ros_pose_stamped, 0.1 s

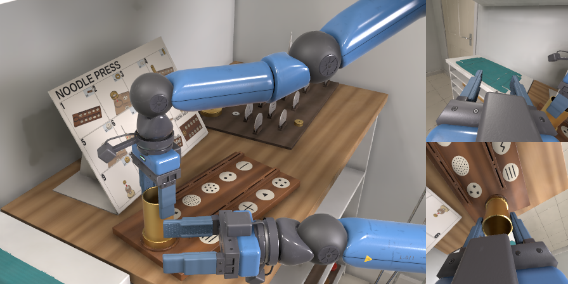R 613 141 112, 0 0 -100, -72 69 0, 57. L 532 336 192, 96 26 0, 26 -96 0, 63. Base. Camera 384 842 670, 15 -85 -50, -98 -18 1
right_pose: {position: {x: 0.6133, y: 0.1413, z: 0.1120}, orientation: {x: -0.393, y: 0.920, z: 0.001, w: 0.001}}
right_gripper: {position: 0.0572}
left_pose: {position: {x: 0.5324, y: 0.3361, z: 0.1915}, orientation: {x: -0.700, y: -0.093, z: -0.702, w: 0.094}}
left_gripper: {position: 0.0629}
base: {forward: 0.0000, left: 0.0000, turn_left: 0.000}

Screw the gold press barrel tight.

right_pose: {position: {x: 0.6134, y: 0.1412, z: 0.1117}, orientation: {x: -0.394, y: 0.919, z: 0.001, w: 0.001}}
right_gripper: {position: 0.0672}
left_pose: {position: {x: 0.5326, y: 0.3359, z: 0.1914}, orientation: {x: -0.700, y: -0.093, z: -0.702, w: 0.094}}
base: {forward: -0.0001, left: 0.0000, turn_left: 0.000}
